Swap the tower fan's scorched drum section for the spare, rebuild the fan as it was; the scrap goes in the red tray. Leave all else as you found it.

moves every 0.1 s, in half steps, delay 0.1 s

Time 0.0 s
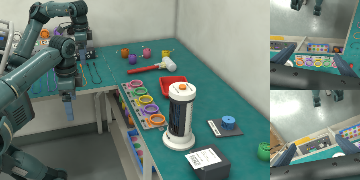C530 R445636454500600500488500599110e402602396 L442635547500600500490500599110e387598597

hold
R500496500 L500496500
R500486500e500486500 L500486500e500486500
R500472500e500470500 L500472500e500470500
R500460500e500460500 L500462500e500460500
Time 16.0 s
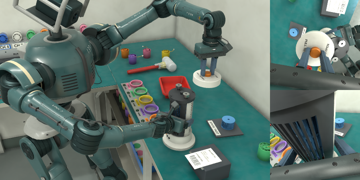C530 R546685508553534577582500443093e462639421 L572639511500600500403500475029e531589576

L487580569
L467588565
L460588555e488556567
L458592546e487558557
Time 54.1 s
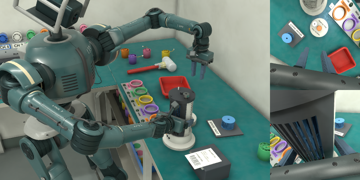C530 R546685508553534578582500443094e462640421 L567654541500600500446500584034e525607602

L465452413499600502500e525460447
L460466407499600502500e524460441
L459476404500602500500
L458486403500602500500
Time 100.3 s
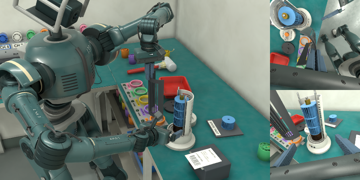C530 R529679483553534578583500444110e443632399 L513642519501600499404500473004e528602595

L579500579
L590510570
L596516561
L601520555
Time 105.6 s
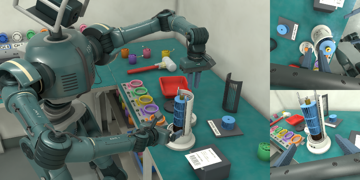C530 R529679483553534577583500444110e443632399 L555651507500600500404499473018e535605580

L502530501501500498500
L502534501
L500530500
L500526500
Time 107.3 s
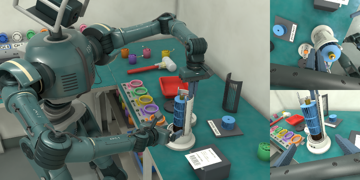C530 R529679483553534577583500444110e443632399 L555661507500600500404500473004e536608581

L500486500
L501476498
L507474500498500499504
L517480504
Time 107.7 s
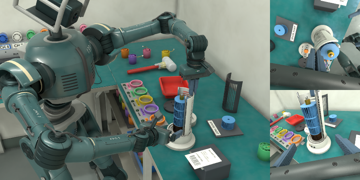C530 R529679483553534577583500444110e443632399 L556657507500600500404500473003e536607581

L534486511500500500500
L547490516
L552490516
L548490521
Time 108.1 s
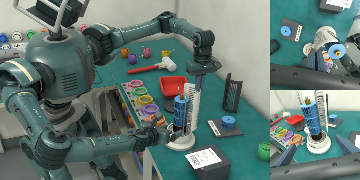C530 R529679483553534577583500444110e443632399 L565654510500600499404500473004e536607580

L543484540e493490514
L541482564
L542484583
L545494594
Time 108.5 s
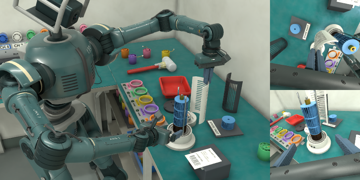C530 R529679483553534577583500444110e443632399 L574651523501600499404500473004e533607586

L544506598
L543516600
L541528599
L539538595
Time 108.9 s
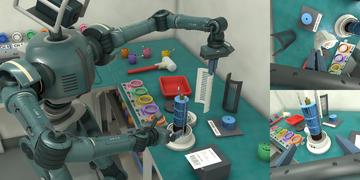C530 R529679483553534577583500444110e443632399 L584654544501600499404500474004e529611596

L538548589
L534554584502500501500
L530556572
L523550555
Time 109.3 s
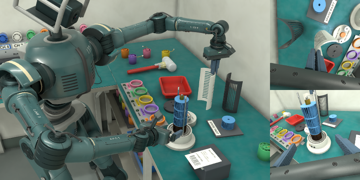C530 R529679483553534577583500444110e443632399 L592665562500600500404500473004e527615601

L512538532
L505528513e499500502
L501520503
L500516500
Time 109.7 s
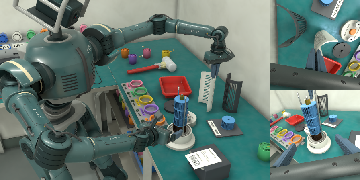C530 R529679483553534577583500444110e443632399 L594672567500600500404500473004e526616602

L500512500
hold
hold
hold
R508482503498496503497 L500504500500500500514
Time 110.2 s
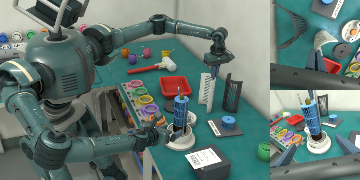C530 R529679483553534577583500444110e443632399 L594673567500600500404500473004e527616602

R515460506495492504500 L500502500
R525436510488484506500 L500484500
R528420512480474511497 L498464499500500500540
R531410512478470511500 L493460495498500499540
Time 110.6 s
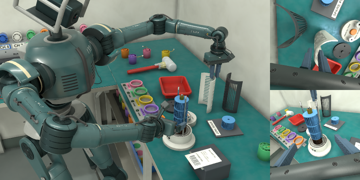C530 R534666485541543580589500454104e451614405 L594670567501600500404501473026e526616602

R528418512479472510497 L485470487496500499540
R522434510485482507500 L467476470487502498540
R517454507493490503497e516464533 L447478454477506494500
R509476504497496501500 L437478444465508491500
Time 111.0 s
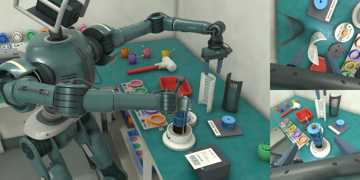C530 R539652488526554580595500468098e457600415 L587664561503600491403501475062e522616608

R503492502498500499497 L434480437457510492500
R500500500500500500500 L432480436454510493500
R500502500500500500497 L429478434452510491500
L429478434452510491500
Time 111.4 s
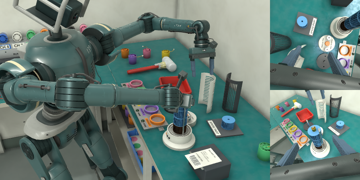C530 R539651488526555579595500469092e458599416 L572659547508591459402500483075e510620619

R500500500500500500497 L428480436451512493500
L429480437450512495500
R500500500500500500497 L429480437452510496500e451522525
L430482440456510497500
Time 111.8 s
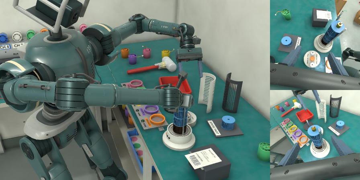C530 R539651488526555579595500469086e458599416 L556655534507570429400500491075e499624626

R500500500500500500497 L432484443461508497500
L446488455474506499500
R500500500500500500497 L462490471486504500500
L479496485
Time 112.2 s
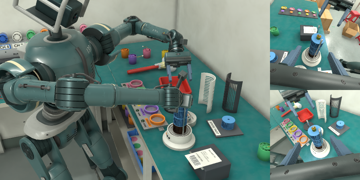C530 R539651488526555579595500469080e458599416 L544652524504554416400500495075e494627629

R500500500500500500496
hold
hold
R500518500 L501518498
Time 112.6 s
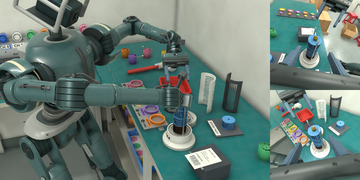C530 R539651488526555579595500469076e458599416 L543652524504554416400500495075e493627629

R498540499 L500540500
R497564493 L501562506
R495580489 L500578510
R496592488 L502590508e504504498
